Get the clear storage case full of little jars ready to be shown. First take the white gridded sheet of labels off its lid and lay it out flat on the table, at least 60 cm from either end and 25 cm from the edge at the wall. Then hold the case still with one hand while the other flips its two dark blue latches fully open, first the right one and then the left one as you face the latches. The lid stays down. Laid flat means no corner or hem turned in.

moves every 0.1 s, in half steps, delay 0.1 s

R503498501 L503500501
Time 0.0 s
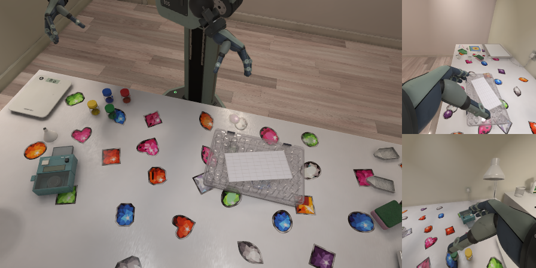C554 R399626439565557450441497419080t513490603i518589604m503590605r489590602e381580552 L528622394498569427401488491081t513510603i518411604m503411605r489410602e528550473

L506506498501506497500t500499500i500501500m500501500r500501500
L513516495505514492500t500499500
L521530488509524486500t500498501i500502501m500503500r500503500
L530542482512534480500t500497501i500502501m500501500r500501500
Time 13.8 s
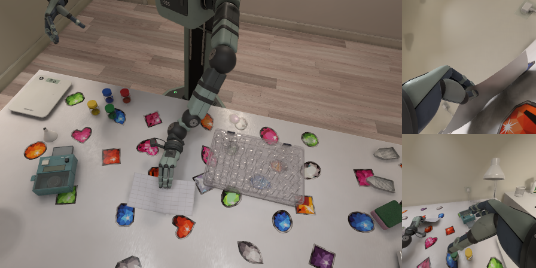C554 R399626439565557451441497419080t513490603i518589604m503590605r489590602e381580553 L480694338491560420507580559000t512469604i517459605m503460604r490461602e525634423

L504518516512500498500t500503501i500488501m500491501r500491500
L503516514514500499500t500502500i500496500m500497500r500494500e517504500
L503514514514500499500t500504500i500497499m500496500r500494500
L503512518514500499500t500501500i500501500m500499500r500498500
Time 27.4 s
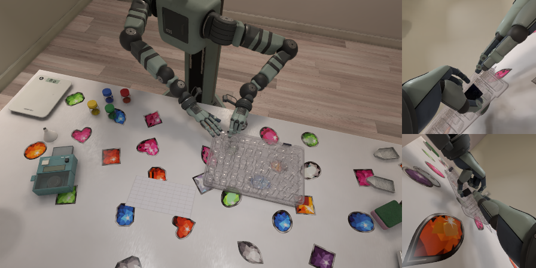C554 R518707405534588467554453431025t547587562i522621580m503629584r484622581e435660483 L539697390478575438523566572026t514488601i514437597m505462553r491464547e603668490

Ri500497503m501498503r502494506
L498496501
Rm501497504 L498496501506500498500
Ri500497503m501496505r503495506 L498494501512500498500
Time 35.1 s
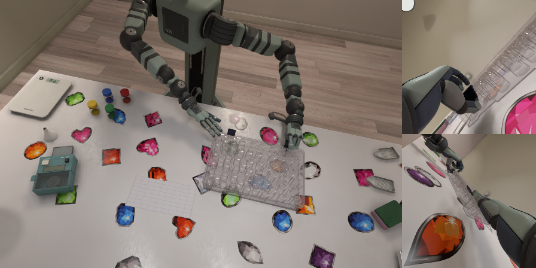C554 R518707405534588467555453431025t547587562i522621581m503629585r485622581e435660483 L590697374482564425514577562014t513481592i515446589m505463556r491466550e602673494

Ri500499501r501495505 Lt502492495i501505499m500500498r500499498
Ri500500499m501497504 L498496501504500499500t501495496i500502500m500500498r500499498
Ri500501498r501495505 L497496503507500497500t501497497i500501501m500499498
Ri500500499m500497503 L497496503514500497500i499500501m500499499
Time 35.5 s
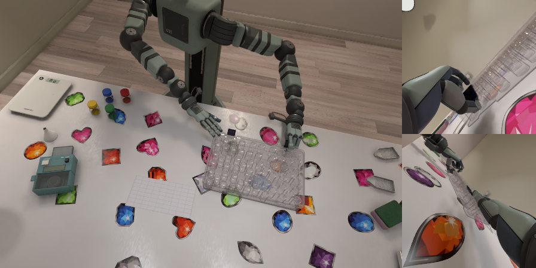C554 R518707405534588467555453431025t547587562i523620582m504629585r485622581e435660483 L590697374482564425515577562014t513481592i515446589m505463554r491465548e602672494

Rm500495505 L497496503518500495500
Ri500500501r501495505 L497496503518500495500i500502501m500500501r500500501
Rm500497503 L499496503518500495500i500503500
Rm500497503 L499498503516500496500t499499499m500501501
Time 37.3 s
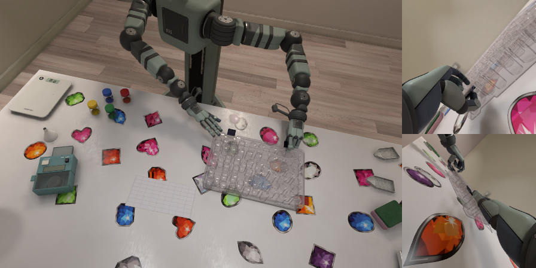C554 R518707405534588467555453431025t547587562i523621581m504629586r485621582e435660483 L590696376487584447519555582012t514478591i514444591m505463556r491465550e605659491

Rr500495506 Lt500505501i499493501m500500505r500501504
Rm500496505 Lt500503500i499495501m500500503
hold
Rr501494506 Lt499504500i499494500r500500501
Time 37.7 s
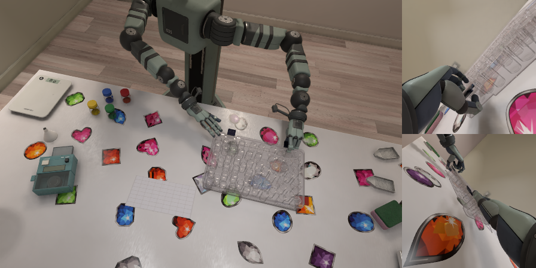C554 R518707405534588467555453431025t547587562i523621581m504629586r485622582e435660483 L591697377487584447519554582021t514484591i514437592m505463562r491466555e605659491

Rm500496504r501493507 L499498503t500501500i500499500
Rm500497503 L500498504t499504500i500497500
Rr501496505 L500498506t500502500i500499500
L504498509t499505500i499496500
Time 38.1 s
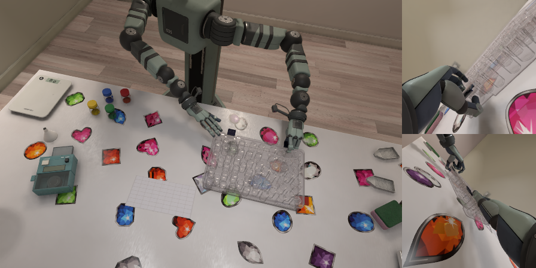C554 R518707405534588467555453431024t547587562i523621581m504628586r485621583e435660483 L590697377487584447519554582025t513486591i513434592m505463562r491466556e605659491

Rr501494506 L503498514t500501500i500499500
Rr501495505 L505492524t500504501i500496501
R500504504r501492507 L506482532t500502500i500498500
R498488507r501495505 L507460536502498499500t500505504i500495504
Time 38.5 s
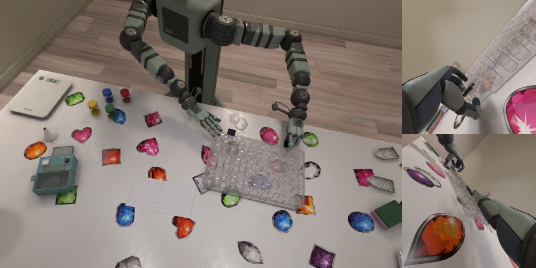C554 R518707405534588467555453431025t547587562i523621581m504629586r485622582e435660483 L591696380487584447519554582031t513490591i513431592m505463562r491466556e605659494

R495470508r501496504 L509440533506496498500t500502503i500498502e500480528
R488456513503500503500 L508422531512490498500t500504505i500496505e502464521
R482448520503502503500m500502498r500502498 L506416528518484497500t500502503i500500501
R474446532502506506500m500503497r499504496 L500424523520482497500t500504504i500497504
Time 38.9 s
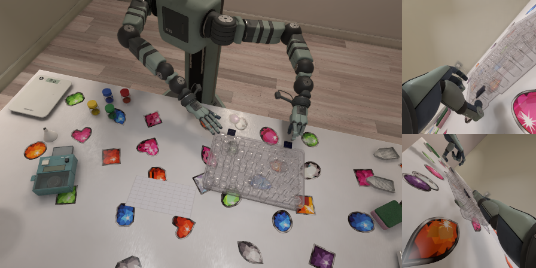C554 R517702406533589469555455430023t547587562i523621581m504626589r486617586e433656483 L593685386490586450517551585037t513495595i513426596m505463562r491466556e605654501

R465444537503510507500 L500436517516484498500t500506506i500494507
R459446544504510509500 L502464512t501508507i500491508
R460448546504510509500r500501499e463456514 Lt502509505i500494505
R464456540501510508500e469464514 L501498502500500500500t500508501i500495500
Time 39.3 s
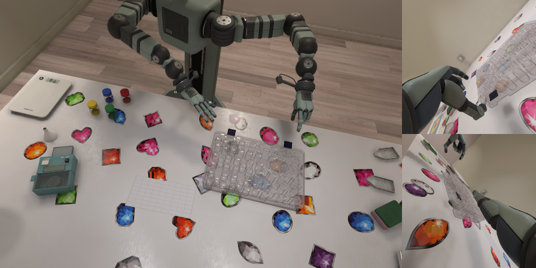C554 R510691413527591469553459426025t547587562i523621581m504629586r485621583e425646485 L594673390496591460508541591049t513502602i512418604m505463562r491466556e604644500

R473468530500506506500e482472509 Li500496499
R485482517501504504500e495482504 Lt499503499
R494492507e502496499
hold
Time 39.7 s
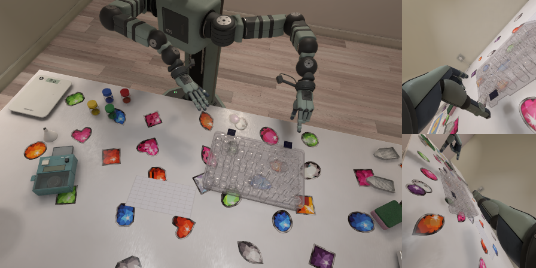C554 R503684419521592468551462423025t547587562i523621581m504629586r485622582e420640488 L594673390496591460508540591059t513510604i512413604m505463562r491466556e604644500

hold
hold
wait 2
L501496502
hold
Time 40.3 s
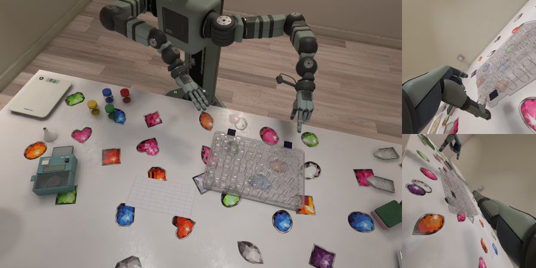C554 R503684419521593469551462423025t547587562i523621581m504629586r485622582e420640488 L594673390496591460508540591061t513511603i512411604m505463562r491466556e605644500

hold
hold
hold
hold
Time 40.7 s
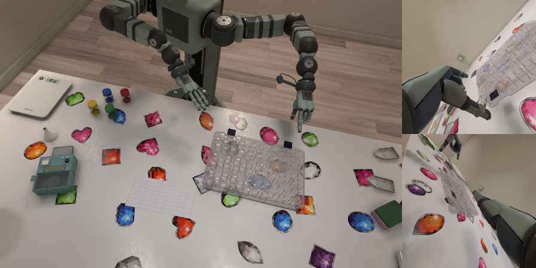C554 R504684419521593469551462423025t547587562i523621581m504629586r485622582e420640488 L594673390496591460508540591061t513511603i512411604m505463562r491466556e605644500

hold
hold
hold
hold
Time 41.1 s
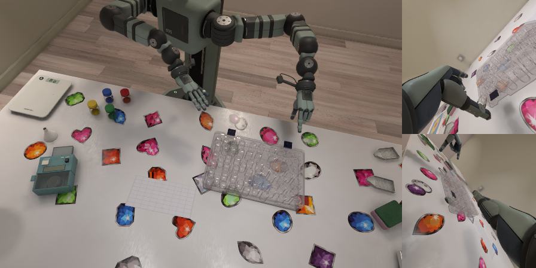C554 R504684419521593469551462423025t547587562i523621581m504629586r485622582e420640488 L594673390496591460508540591061t513511603i512411604m505463562r491466556e604644500

done
